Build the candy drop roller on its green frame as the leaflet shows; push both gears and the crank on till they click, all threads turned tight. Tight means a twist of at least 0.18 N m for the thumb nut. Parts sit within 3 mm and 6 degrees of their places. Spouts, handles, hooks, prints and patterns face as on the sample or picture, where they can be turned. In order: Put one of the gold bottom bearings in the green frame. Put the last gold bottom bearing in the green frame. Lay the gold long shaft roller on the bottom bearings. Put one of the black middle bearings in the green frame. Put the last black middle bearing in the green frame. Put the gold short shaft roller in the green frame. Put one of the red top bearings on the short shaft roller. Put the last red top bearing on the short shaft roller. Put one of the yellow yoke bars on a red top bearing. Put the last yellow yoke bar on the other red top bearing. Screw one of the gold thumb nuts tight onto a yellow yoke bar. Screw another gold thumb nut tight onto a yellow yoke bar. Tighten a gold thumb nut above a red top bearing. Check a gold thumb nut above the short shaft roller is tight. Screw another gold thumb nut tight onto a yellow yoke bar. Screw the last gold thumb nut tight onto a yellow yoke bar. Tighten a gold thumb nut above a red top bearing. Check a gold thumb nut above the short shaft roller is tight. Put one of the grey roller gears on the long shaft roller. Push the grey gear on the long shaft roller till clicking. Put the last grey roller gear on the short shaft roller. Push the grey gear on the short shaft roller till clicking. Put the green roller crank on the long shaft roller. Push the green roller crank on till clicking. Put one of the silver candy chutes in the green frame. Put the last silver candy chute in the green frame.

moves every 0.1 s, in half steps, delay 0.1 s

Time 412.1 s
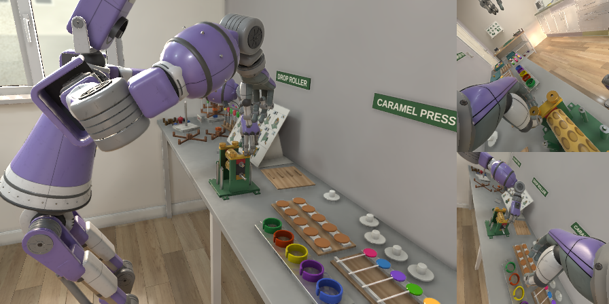C521 R514551442500600500550500587034t515522624i523571625m506572625r490540566e452533378 L517607536500600499485500599017t519469624i522435625m505438624r490457556e446548578

L499500498500514500500
L500500500500498500500t494470487
hold
hold
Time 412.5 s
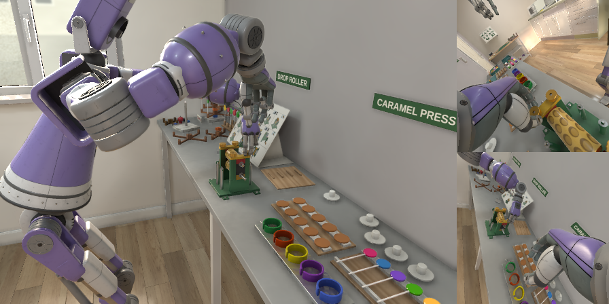C521 R514551442500600500550500587034t515522624i523571625m506572625r490540566e452533378 L517607536500600499489501599017t519469624i523435625m506437624r490457556e447549575

Lt493470487
hold
L500500500500502500500
L500500500500506500500
L499500498500510500500
